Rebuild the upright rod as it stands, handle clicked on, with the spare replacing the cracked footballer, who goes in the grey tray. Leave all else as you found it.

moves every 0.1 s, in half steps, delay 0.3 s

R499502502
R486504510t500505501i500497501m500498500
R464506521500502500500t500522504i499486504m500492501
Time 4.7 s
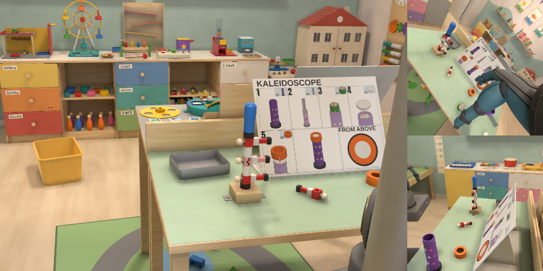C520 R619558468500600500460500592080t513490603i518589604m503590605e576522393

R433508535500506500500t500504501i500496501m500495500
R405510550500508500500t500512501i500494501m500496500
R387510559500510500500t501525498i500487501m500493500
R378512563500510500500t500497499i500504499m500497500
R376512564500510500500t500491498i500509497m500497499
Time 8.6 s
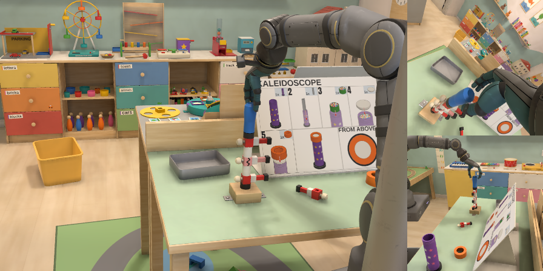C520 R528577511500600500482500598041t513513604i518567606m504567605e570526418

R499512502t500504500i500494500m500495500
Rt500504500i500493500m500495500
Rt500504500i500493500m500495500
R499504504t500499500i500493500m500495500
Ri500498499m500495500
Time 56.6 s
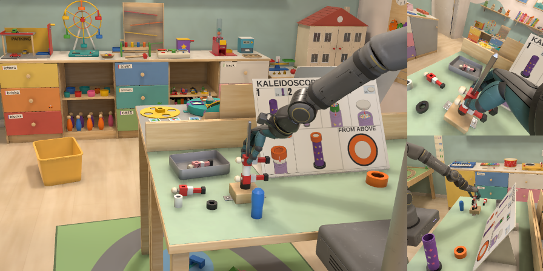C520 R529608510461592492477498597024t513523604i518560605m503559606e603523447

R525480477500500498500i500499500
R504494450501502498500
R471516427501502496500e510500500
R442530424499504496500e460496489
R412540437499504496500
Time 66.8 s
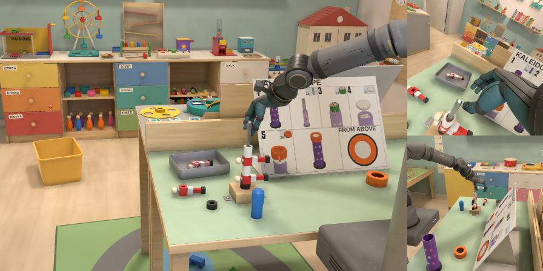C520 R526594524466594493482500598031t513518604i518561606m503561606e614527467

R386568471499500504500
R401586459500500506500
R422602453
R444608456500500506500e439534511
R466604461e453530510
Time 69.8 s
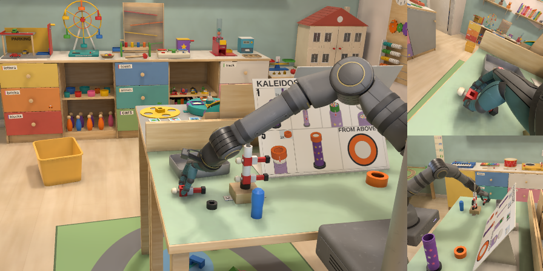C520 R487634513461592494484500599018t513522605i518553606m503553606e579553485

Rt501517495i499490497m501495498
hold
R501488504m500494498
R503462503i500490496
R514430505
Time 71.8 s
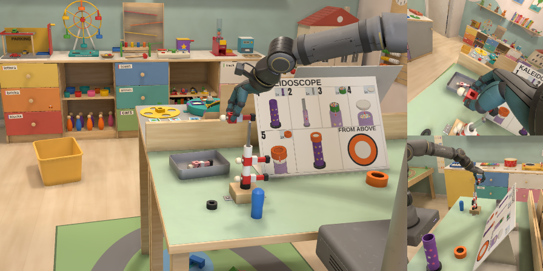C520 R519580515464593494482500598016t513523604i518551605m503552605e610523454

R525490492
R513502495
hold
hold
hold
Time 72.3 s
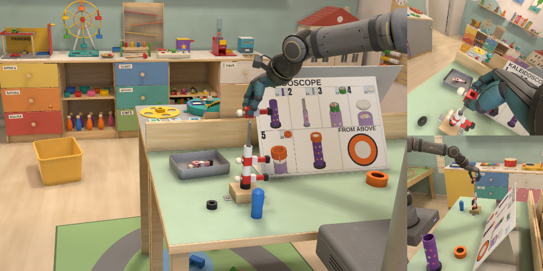C520 R528578511466594494482500598016t513523604i518551605m503552605e605523435

hold
hold
hold
R497504505
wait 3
R499506504499500502500
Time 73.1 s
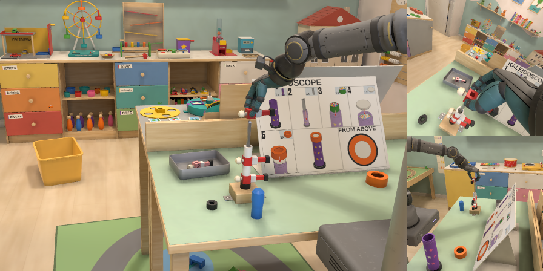C520 R528578511466594493482500598016t513523604i518551605m503552605e605523435

R500510506497498505500
R500516506
R500518508497498505500
R497524505
R499532504
R499550504
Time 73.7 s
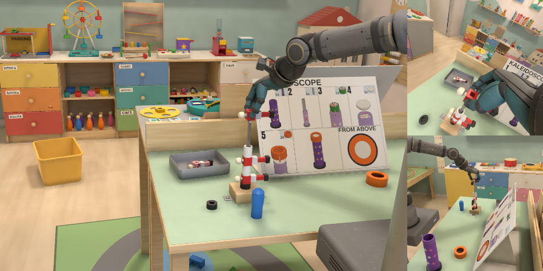C520 R528580511464593492481501598016t513523604i518551605m503552605e605523436

R499568502
R497578505
R497574505
R497556505
R497536503
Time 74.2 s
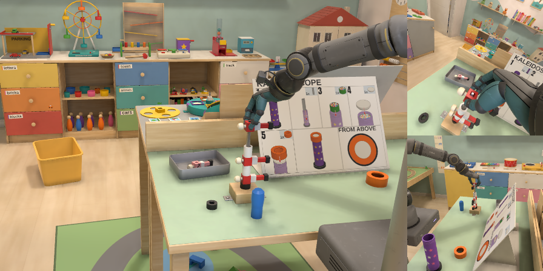C520 R528590511463593491481501598016t513523604i518552605m503552605e605523440

R497522503
hold
hold
hold
hold
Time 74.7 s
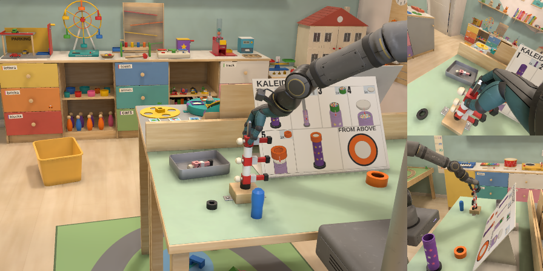C520 R528597511463593492481501598016t513524604i518552605m503553605e605523443

R495504505t501508498i499495499m501497499
Rt500499500i500499500m500499500
Ri500501500m500501500
Rt500498500i500501500m500501500
R495502505t500498500i500502500m500502500
R500496506t500497500i500502500m500503500
R517484510t500496500i500506499m500507499
R534470512m500506499
R544462503500500498500i500504500
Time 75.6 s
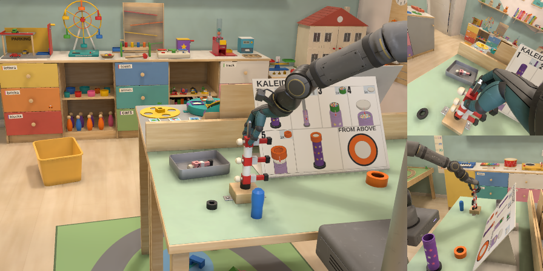C520 R528597511463593491480501598022t513521604i518555606m503556606e605523443

R542464486501500496500i500502500
R523484453501500489500
R503506429502500485500i500501500
R493516440502500485500e503514437
R494512467e515506476
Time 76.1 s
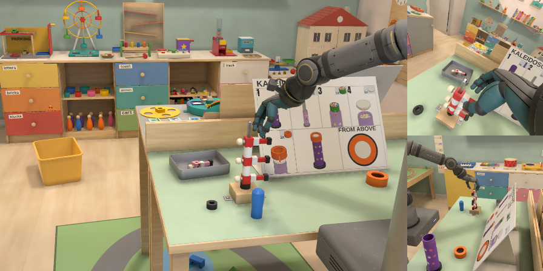C520 R536590509465593492480501598031t513518604i518561605m503562605e607523432

Re526496506
Re531492519
Re530492519
Re530494519
Re527496516
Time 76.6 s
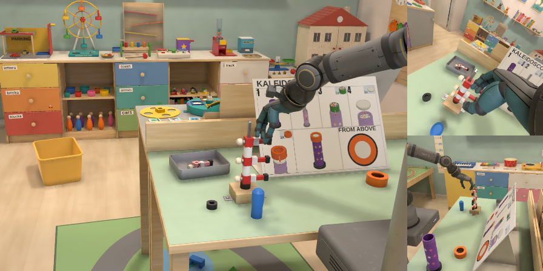C520 R535592501471596493481501598031t513518604i518561605m503562605e609524429

Re527498516
R490514492500500498500t500496500i500503500m500503500e517498518
R466542469501500489500e493498529
R441570453505502480500e462498555
R421592458506502476500
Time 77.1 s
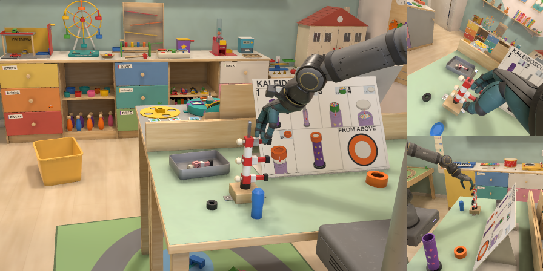C520 R535592501472596493480502598032t513517604i518562605m503562605e614522435

R411602475506500476500
R410610495507500478500
R414610509507500478500
R424604517507500480500
R440586517506502482500
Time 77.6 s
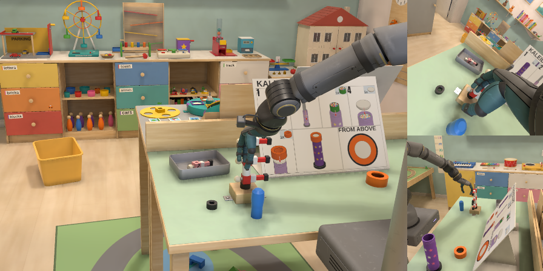C520 R521610494488599496481502598038t513514604i518564605m503565605e600525456

R462560514503500489500
R480534509
R494514508501500498500
hold
R500502502
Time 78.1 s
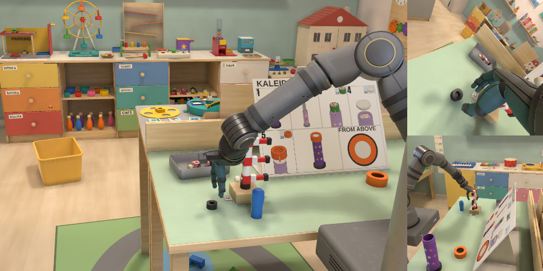C520 R509626496500600500482500598038t513514604i518564605m503565605e582537469

R500502502
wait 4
R502500501
hold
hold
hold
R490518500
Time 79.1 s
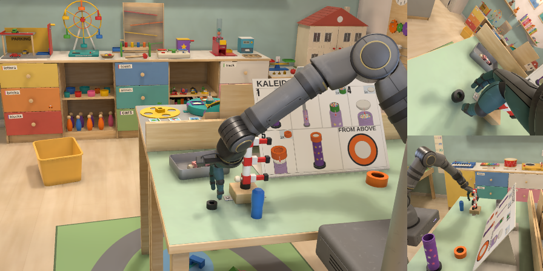C520 R509627497500600500482500598038t513514604i518564605m503565605e582537469

R482534500
R478546501
R484544502t500502500i500498500m500498500
R492534502t500505500i500496500m500496500
R496522501i500496500m500496500
R498512500i500496500m500496500
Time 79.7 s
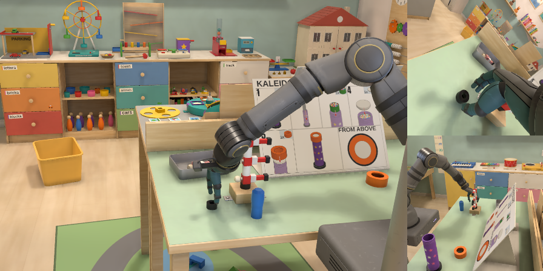C520 R506632496500600500482500598038t513514604i518564605m503565605e578541471

R500508502t500503500i500496500m500496500
Ri500496500m500496500
Rt500503500i500496500m500496500
Ri500496500m500496500
Rt500498500i500498500m500496500
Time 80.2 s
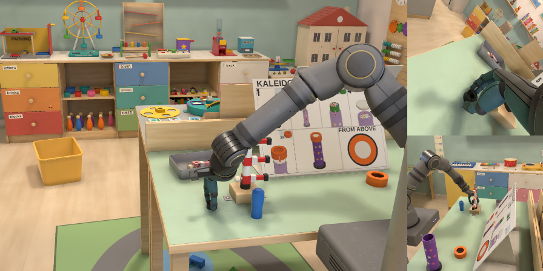C520 R505635496500600500482500598026t513519604i518558605m503559605e576543471

Rt500501500i500499500m501500500
Rt500507499i499497499m501500499
R500490502t501513497i499494498m500499499
R500468502m500497499
R506438507i500493498m500496499
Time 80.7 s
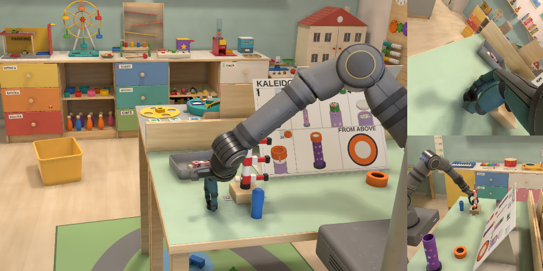C520 R506635496500600500482500598024t513519604i518555605m503555605e576543471

R513410511t501510498i500492498
R521390517
R526380522t501511498m500496499
R531378523m500496499
R533378525t501512497
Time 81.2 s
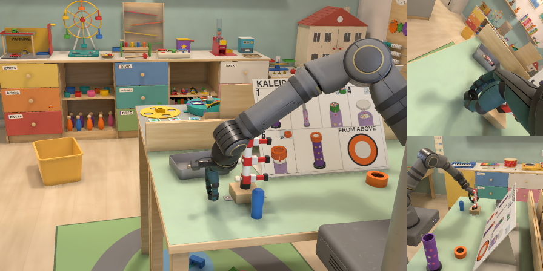C520 R507624497500600500482500598021t513521604i518555605m503556605e582537469

R535378526i499492498
R538380528
R545386532
R557394537
R563414540
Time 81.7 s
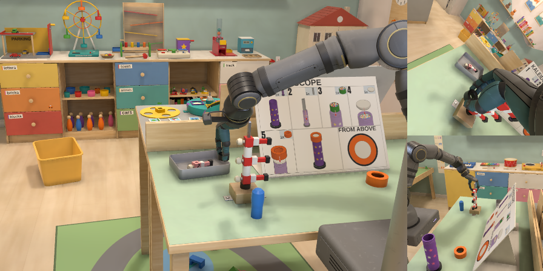C520 R513598502500600500482500598021t513522604i518555605m503556605e595528462

R563442540
R549472533
R532494521
R515506511
hold
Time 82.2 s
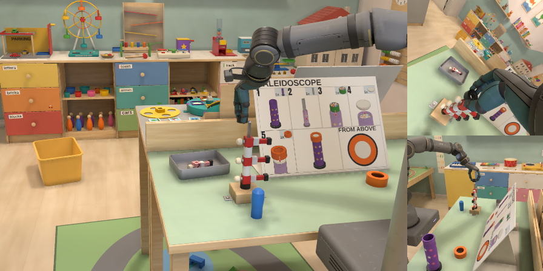C520 R525579509500600500482500598021t513522604i517555605m503556605e604524453

hold
hold
hold
R499510502
R497518505
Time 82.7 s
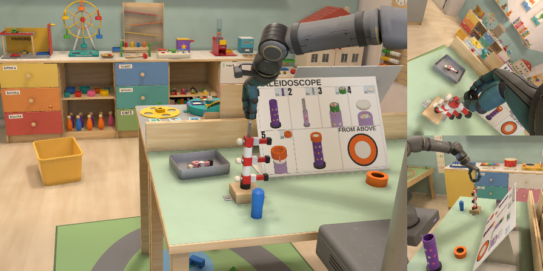C520 R528580511500600500482500598021t513522604i517555605m503556605e604523452

R497524505
R499528504
R500536502
R500544502
R500546502
R499542502
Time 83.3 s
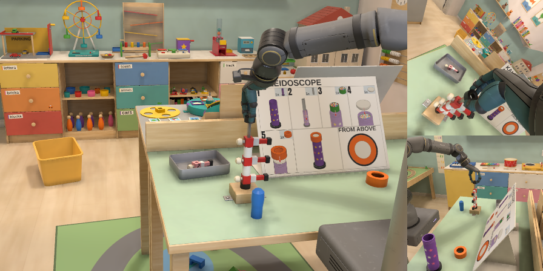C520 R527583511500600500482500598021t513522604i517555605m503556605e604524453

R500534502
R500524502
R500514502
hold
hold
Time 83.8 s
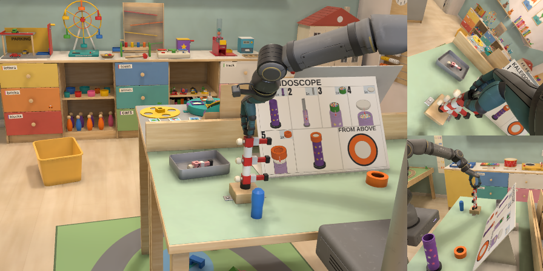C520 R527592511500600500482500598021t513522604i517555605m503556605e603524455

hold
Rt500506499i500496499m500498499
R501500504t500501500i500499500m500499500
Rt500499500i500501500m500501500
Rt500499500i500502500m500502500
R500498502t500498500i500502500m500503500
R500492502t500498500i500503500m500503500
R500474502t500494500i500507500m500507500
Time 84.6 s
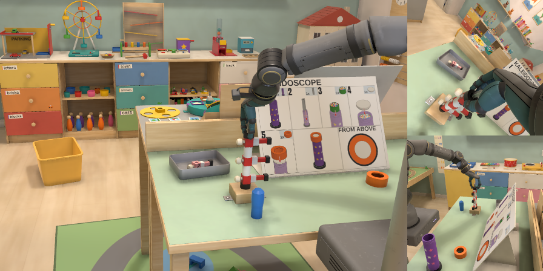C520 R527592511500600500482500598024t513520604i518556605m503557605e603524455

R500454502t500495500
R500436500
R502432493
R508450473
R515480453t500499500i500502500m500501500
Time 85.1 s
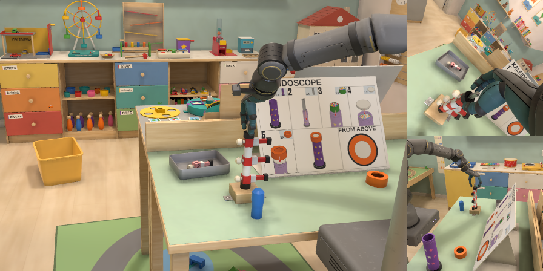C520 R527587511500600500482500598036t513515604i518563605m503564605e604524454

R522518431
R527550419t500498500i500502500m500502500
R528580423
R527600436
R523614451498500500500
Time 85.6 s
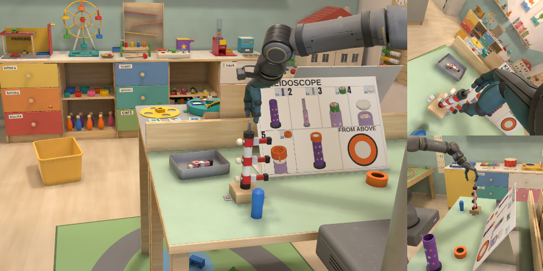C520 R530581502500600501482500598039t512513604i518566605m503565605e608522444

R519618460
R515608469
R513590476
R507562486
R504538493
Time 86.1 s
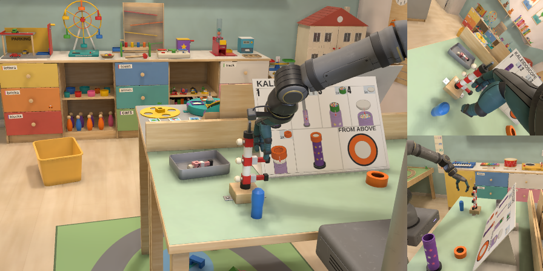C520 R535602490500600500482500598042t512512604i518566605m503567605e608522442

R502518500
hold
hold
hold
R497520503
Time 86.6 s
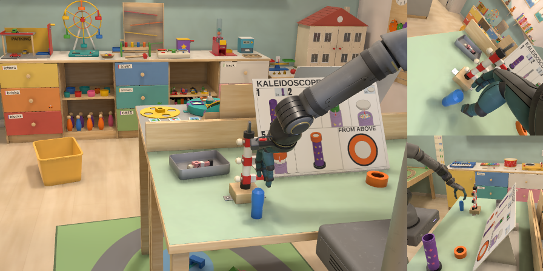C520 R536613487500600500482500598042t512512604i518566605m503567605e606522445

R492538502
R484562500e468512563
R479572499
R484566500
R490552500t500503500i500497500m501497500
R496534501t500506500i500495500m501495500
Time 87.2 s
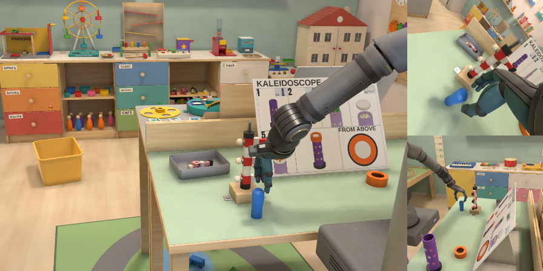C520 R535619487500600500482500598042t512512604i518566605m503567605e601524455

R498522500i500495500m500495500
R500512502t500505500i500495500m500495500
R500508502t500504500i500495500m500495500
Rt500504500i500495500m500495500
Rt500504500i500494500m500495500
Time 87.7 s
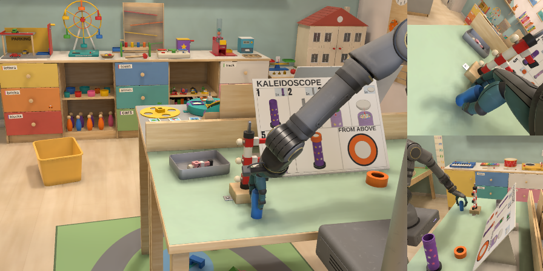C520 R533628486500600500482500598032t512517604i518562605m503562605e597527462

Rt500499500i500499500m500495500
Rm500497500
Rt501509498i500494498m500499499
Rt502518496i500489497m500497498
R500490502t501515497i500491498m500498499
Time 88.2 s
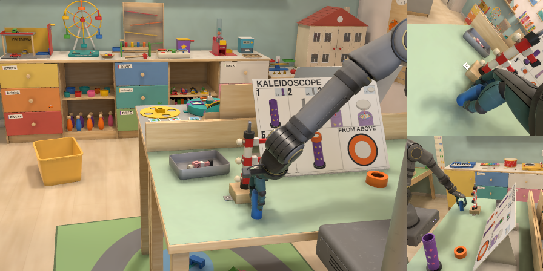C520 R533628487500600500482500598025t512518605i518557606m504556606e597527462

R500470502t501515496i499490497m500496498
R500440508t501515496
R499412519i499489497
R495392528
R492382535t502516496
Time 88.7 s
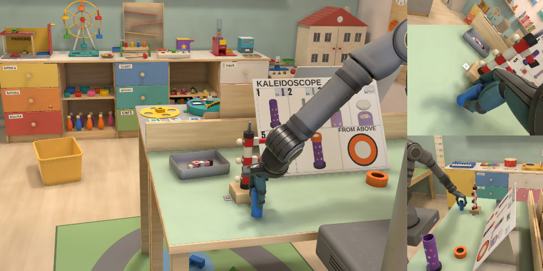C520 R533626487500600500482500598023t512521604i518556605m503556605e599526459

R493380537m500495499
R493380539i499488497
R492380541t502519494i499487496
R492380543t502520494i499486496m501494498
R490386552
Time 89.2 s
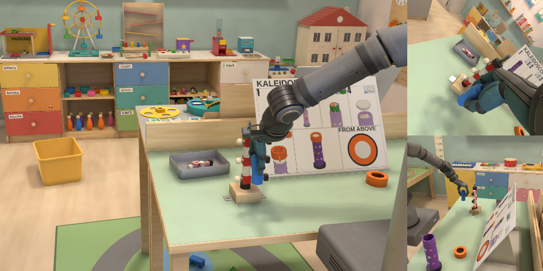C520 R532602492500600500482500598022t512521604i518556605m503556605e607522445

R489392563
R486414569
R486440569
R489470556
R493492537
